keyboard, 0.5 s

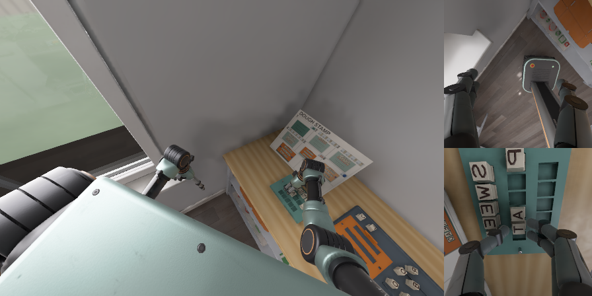R 384 795 293, 0 100 -2, -88 -1 -47, 28, tips 0 -23 145, 12 22 146, -12 22 146. L -162 690 288, 0 100 0, 92 0 -39, 126, tips 0 75 145, 12 -74 147, -12 -74 147. Base. Camera 844, 0 81 58, 100 0 0

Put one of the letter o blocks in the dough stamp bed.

R> d49 r42 s60 e11
